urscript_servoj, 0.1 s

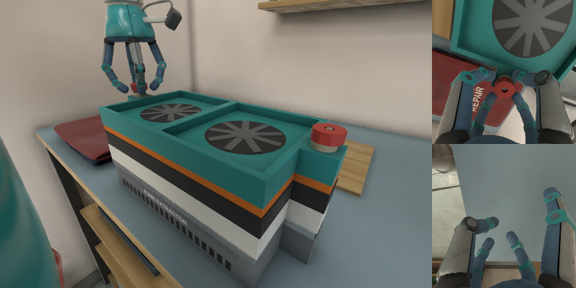R joints 87 44 -59 110 98 -101 121, 398 -115 229, 0 0 -100, 80 -61 0, 20, tips 0 -20 123, 75 0 122, 0 14 124, -32 0 123. L joints 38 116 -43 128 -73 71 -77, 299 456 170, 0 -1 -100, -27 -96 1, 38, tips 0 26 123, 26 0 123, 0 -26 123, -26 0 123. Torso joints 422. Base. Head 47 27. Camera 140 67 244, 61 65 -45, 73 -68 0
servoj([1.5133, 0.7746, -1.0293, 1.9146, 1.7026, -1.7679, 2.1154]) # right
rq_move(214) # right
set_thumb([0.000, -0.020, 0.123]) # right
set_index([0.075, 0.000, 0.122]) # right
set_middle([0.000, 0.014, 0.124]) # right
set_ring([-0.032, 0.000, 0.123]) # right
servoj([0.6593, 2.0161, -0.7500, 2.2306, -1.2735, 1.2478, -1.3405]) # left
rq_move(178) # left
set_thumb([0.000, 0.026, 0.123]) # left
set_index([0.026, 0.000, 0.123]) # left
set_middle([0.000, -0.026, 0.123]) # left
set_ring([-0.026, 0.000, 0.123]) # left
set_torso([0.422])
set_base([0.000, 0.000, 0.0000])
set_head([0.8202, 0.4703])

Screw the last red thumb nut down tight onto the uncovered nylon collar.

rq_move(213) # right
set_middle([0.000, 0.014, 0.123]) # right
servoj([0.6407, 2.0160, -0.7303, 2.2301, -1.2726, 1.2481, -0.8937]) # left
rq_move(179) # left
set_middle([0.000, -0.026, 0.122]) # left
set_base([0.000, 0.000, 0.0005])
set_head([0.8174, 0.4710])
